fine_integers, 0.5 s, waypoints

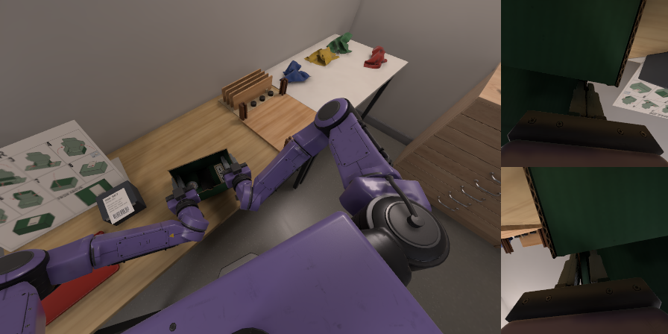R 520 -134 105, 98 0 -19, 0 100 3, 22. L 514 70 106, 98 5 -20, -6 100 -3, 6. Base. Camera 112 -31 695, 48 -24 -84, -45 -89 0
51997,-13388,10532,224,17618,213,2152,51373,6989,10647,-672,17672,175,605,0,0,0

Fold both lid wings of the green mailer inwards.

50076,-13594,10882,-157,18912,192,2152,51453,7043,10534,-665,17595,204,35,-1,0,-1
